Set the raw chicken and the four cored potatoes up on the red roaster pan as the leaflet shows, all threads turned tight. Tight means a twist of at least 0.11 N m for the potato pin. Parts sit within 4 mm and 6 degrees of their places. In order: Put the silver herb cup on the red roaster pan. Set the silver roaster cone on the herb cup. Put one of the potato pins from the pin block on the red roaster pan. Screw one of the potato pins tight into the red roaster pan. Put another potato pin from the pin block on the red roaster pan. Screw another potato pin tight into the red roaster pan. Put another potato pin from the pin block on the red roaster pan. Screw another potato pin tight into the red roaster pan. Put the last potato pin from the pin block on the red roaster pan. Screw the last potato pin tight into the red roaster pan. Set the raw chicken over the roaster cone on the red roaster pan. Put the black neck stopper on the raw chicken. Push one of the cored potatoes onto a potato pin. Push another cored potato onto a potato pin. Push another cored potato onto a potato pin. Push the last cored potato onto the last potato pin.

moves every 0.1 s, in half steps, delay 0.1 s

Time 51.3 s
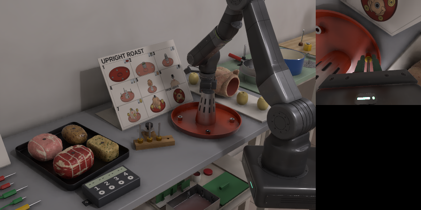C526 R559678626500600500539500592021e577547571

R500500498500584500500
R500500498500538500500
hold
hold
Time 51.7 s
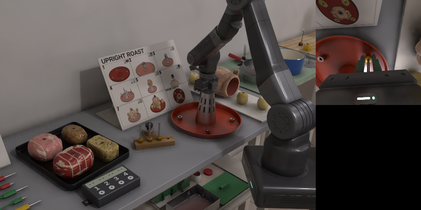C526 R559678626500600500570500571021e577547571

R500500498500500500511
hold
hold
hold
R502498498500490500500
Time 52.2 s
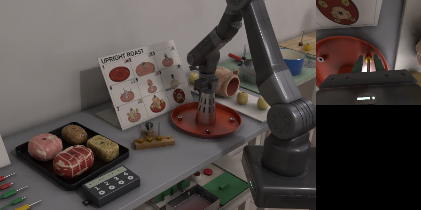C526 R558678626500600500571500571032e577547571

R502498498500448500500
R502498500500408500500
R500498500500390500500
R500498498500386502500
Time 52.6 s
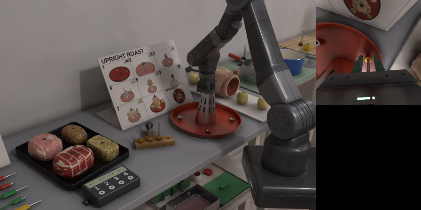C526 R558678626500600500522500598032e577547571

R502500498500386502500
R502500498502386500500
R502498498502386500500
R500498498500386500500
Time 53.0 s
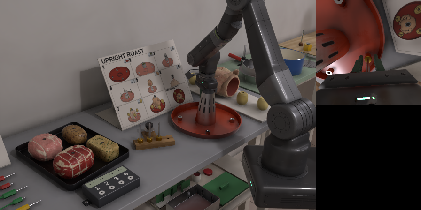C526 R558678626500600500441500581032e577547571

R500498498500386500500
R500500498500386500500
R502498498500388500500
R502498498500388500500
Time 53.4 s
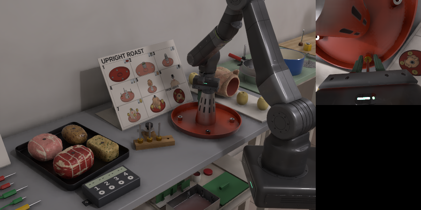C526 R558678626500600500400500510032e577547571

R502498498500386500500
R500500498500386500500
R500500500500386500500
R502498498500386500500
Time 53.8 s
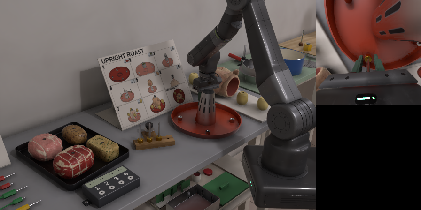C526 R558678626500600500427499432032e577547571

R502498498502386500500
R502498498502386500500
R500498498500386500500
R500498498500386500500
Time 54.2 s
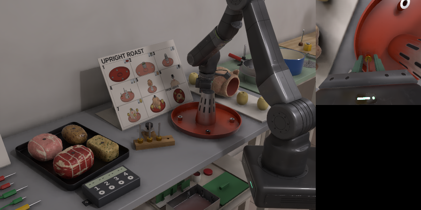C526 R558678626500600500502500400032e577547571

R502500498500386500500
R502500498500386500500
R500498500500386500500
R500498500502386500500
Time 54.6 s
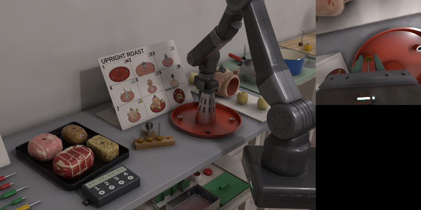C526 R558678626500600500576500436032e577547571

R502498498500386500500
R502498496500386500500
R500500498500388502500
R500500498500398502500
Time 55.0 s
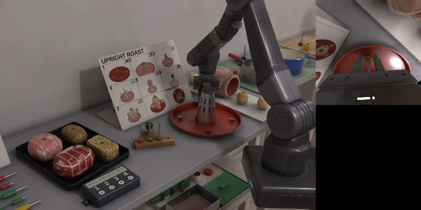C526 R558678626500600500599500514032e577547571

R502498500500438500500
R502498498500478500500
hold
hold
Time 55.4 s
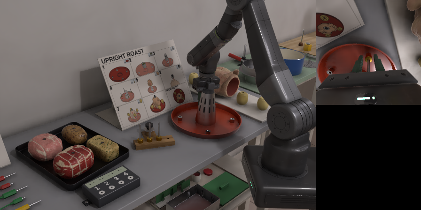C526 R558678626500600500591500541032e577547571

R502498500500500500485
hold
hold
R500500498
hold
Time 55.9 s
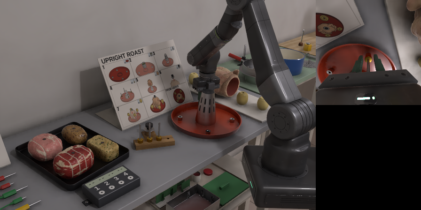C526 R559678626500600500591500541022e577547571

hold
R500500498502512500500
R500500498502552500500
R500500498500592500500
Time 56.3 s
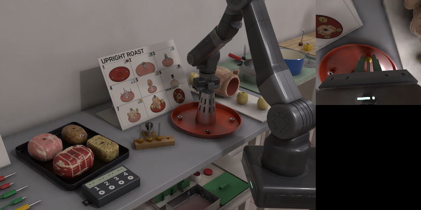C526 R559678626500600500597500526021e577547571

R500500498500610500500
R500500498500614500500
R500500498500614500500
R500500498500614500500
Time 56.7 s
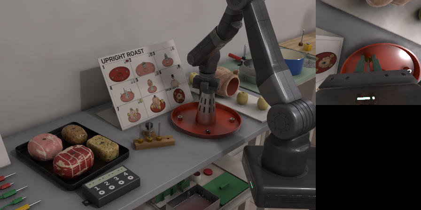C526 R559678626500600500584500446021e577547571

R498500498500614500500
R498500498500614500500
R498500498500614500500
R498500498500614500500
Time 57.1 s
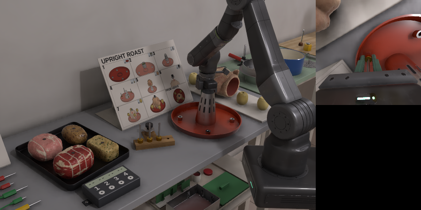C526 R559678626500600500516500401021e577547571

R498500498500616502500
R498500498500616502500
R498500500500614500500
R498500500500614500500
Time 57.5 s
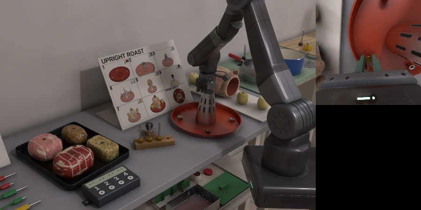C526 R559678626500600500436500423021e577547571

R498500500500614500500
R498500500502614502500
R498500500502614502500
R498500500500614500500
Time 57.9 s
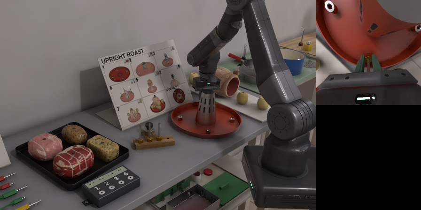C526 R559678626500600500400500496021e577547571

R498500500500614500500
R500500500502614500500
R500500500502614500500
R500500500500614500500
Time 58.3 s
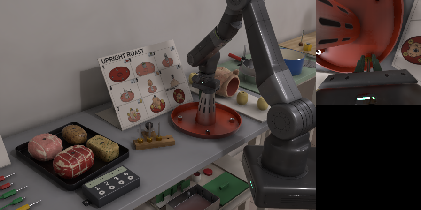C526 R558678626500600500431500572021e577547571

R500500500500614500500
R500500500502614500500
R500500500502614500500
R500500500500614500500
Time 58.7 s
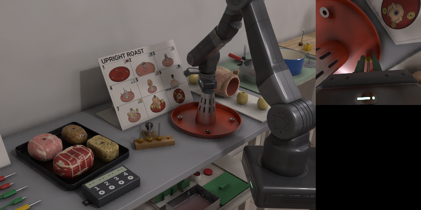C526 R558678626500600500508500600021e577547571

R502500498500614500500
R502500498500604500500
R502500498500564500500
hold
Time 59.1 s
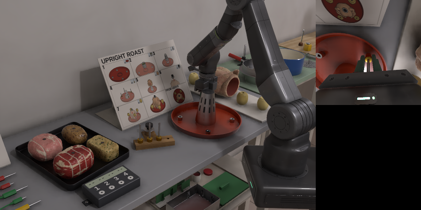C526 R558678626500600500570500571021e577547571

hold
R500500498500500500511
hold
hold
hold
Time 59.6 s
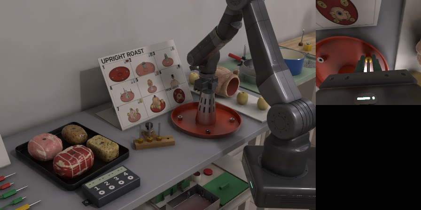C526 R558678626500600500571500570031e577547571

hold
R502498498502472500500
R502498498502428500500
R502498498500400500500
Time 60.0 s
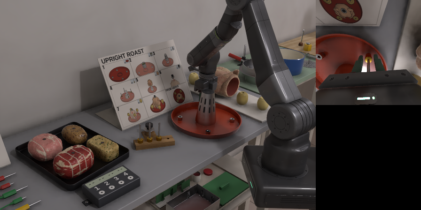C526 R558678626500600500552500585032e577547571

R500498498500392500500
R500498498500392500500
R502498498500392500500
R502498500500392500500
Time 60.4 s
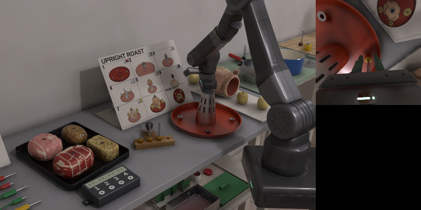C526 R558678626500600500475500597032e577547571

R502498500500392500500
R500500498500390500500
R500500498500392500500
R500498498500420500500
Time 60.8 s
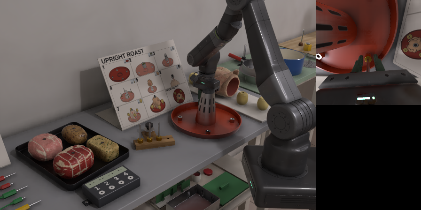C526 R558678626500600500413500549032e577547571

R502498498500462500500
hold
hold
R500498498500500500478
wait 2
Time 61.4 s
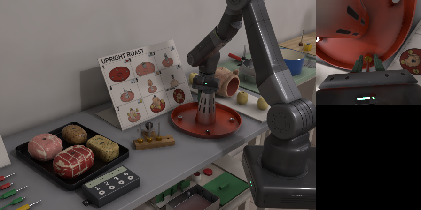C526 R558678626500600500406500533032e577547571

R502500498
hold
hold
hold
R500500500500528500500
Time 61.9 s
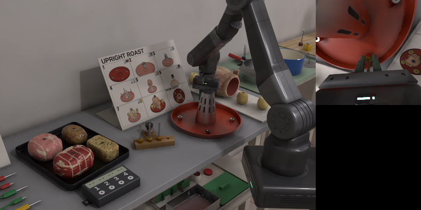C526 R559678626500600500406500533021e577547571

R500500500500572500500
R500500500500600500500
R500500500500608500500
R500500500500610500500
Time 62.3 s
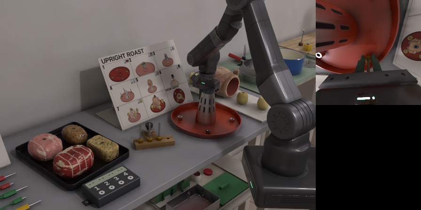C526 R558678626500600500436500577021e577547571

R500500498500610500500
R500500498500610500500
R500500498500610500500
R502500498500610500500
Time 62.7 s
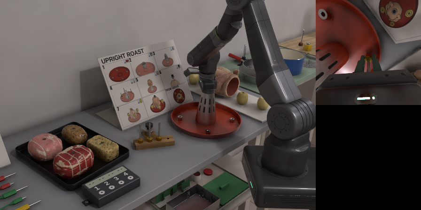C526 R558678626500600500511500599022e577547571

R502500498500610500500
R502500498500582500500
R502498498500540500500
hold
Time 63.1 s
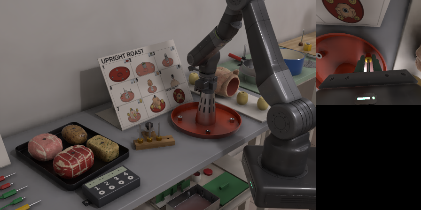C526 R558678626500600500569500572021e577547571

hold
R500498498500502500515
hold
hold
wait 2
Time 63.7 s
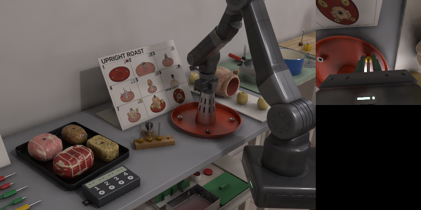C526 R558678626500600500570500571036e577547571

R502500498
R502494498
R502470498500498500500
R502442500500490500500
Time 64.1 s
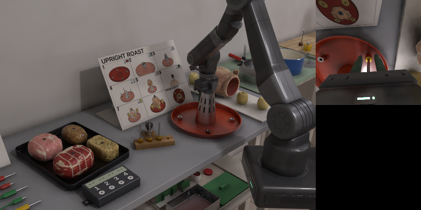C526 R558676626500600500570500571036e578546570

R502416498500460500500
R502400498500430500500
R500392498502416500500
R495398491500414500500
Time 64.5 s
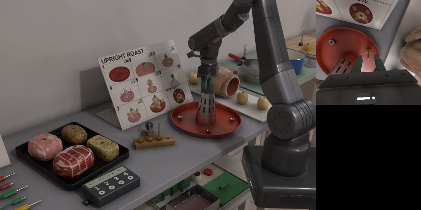C526 R559656626500600500534500594036e585538560

R478416468500414500500
R463442442500414500500
R449476423500414498500
R444500414500414498500
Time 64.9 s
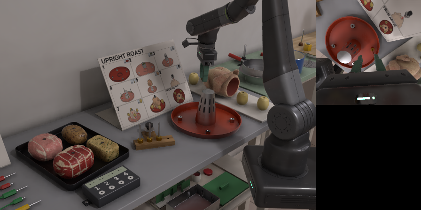C526 R551643616500600500471500596036e588532548

R440512412500414500500
R441512410498416500500
R441512410498416500500
R441512410500416502500
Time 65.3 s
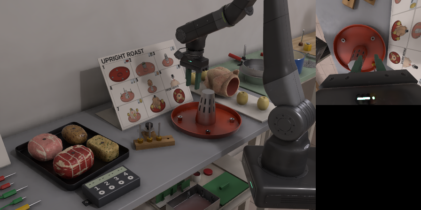C526 R538646597501600500419500559036e585531540

R441512410500414502500
R441512410498414500500
R440512412498416500500
R440512412500416500500
